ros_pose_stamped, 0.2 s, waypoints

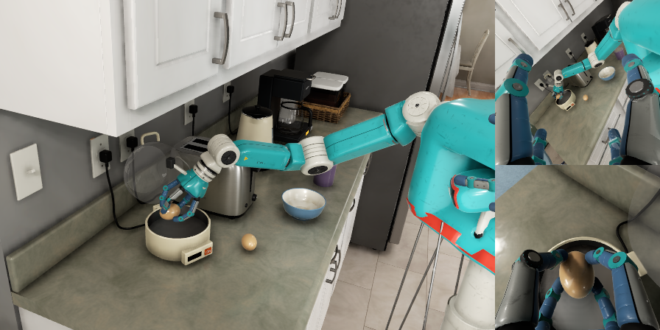R 654 -462 121, 64 -7 -76, -61 -64 -46, 40, tips 0 -25 123, 22 0 123, 0 29 122, -29 0 123. L 288 113 476, 2 -98 -19, -98 -6 21, 126, tips 0 73 123, 73 0 123, 0 -73 123, -73 0 123. Camera 894 506 726, -39 -82 -42, -92 39 8
right_pose: {position: {x: 0.6541, y: -0.4625, z: 0.1213}, orientation: {x: -0.845, y: 0.408, z: -0.325, w: 0.115}}
right_gripper: {position: 0.0404}
right_thumb: {thumb_x: 0.0000, thumb_y: -0.0250, thumb_z: 0.1232}
right_index: {index_x: 0.0218, index_y: 0.0000, index_z: 0.1229}
right_middle: {middle_x: 0.0000, middle_y: 0.0288, middle_z: 0.1224}
right_ring: {ring_x: -0.0289, ring_y: 0.0000, ring_z: 0.1229}
left_pose: {position: {x: 0.2885, y: 0.1126, z: 0.4762}, orientation: {x: 0.605, y: -0.476, z: 0.404, w: 0.494}}
left_gripper: {position: 0.1261}
left_thumb: {thumb_x: 0.0000, thumb_y: 0.0727, thumb_z: 0.1231}
left_index: {index_x: 0.0728, index_y: 0.0000, index_z: 0.1231}
left_middle: {middle_x: 0.0000, middle_y: -0.0728, middle_z: 0.1231}
left_ring: {ring_x: -0.0728, ring_y: 0.0000, ring_z: 0.1231}

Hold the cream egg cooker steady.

right_pose: {position: {x: 0.6580, y: -0.4534, z: 0.0913}, orientation: {x: -0.845, y: 0.408, z: -0.325, w: 0.115}}
right_gripper: {position: 0.0255}
right_thumb: {thumb_x: 0.0000, thumb_y: -0.0182, thumb_z: 0.1206}
right_index: {index_x: 0.0138, index_y: 0.0010, index_z: 0.1199}
right_middle: {middle_x: -0.0020, middle_y: 0.0200, middle_z: 0.1196}
right_ring: {ring_x: -0.0189, ring_y: 0.0000, ring_z: 0.1199}
left_pose: {position: {x: 0.2881, y: 0.1126, z: 0.4764}, orientation: {x: 0.605, y: -0.477, z: 0.404, w: 0.494}}
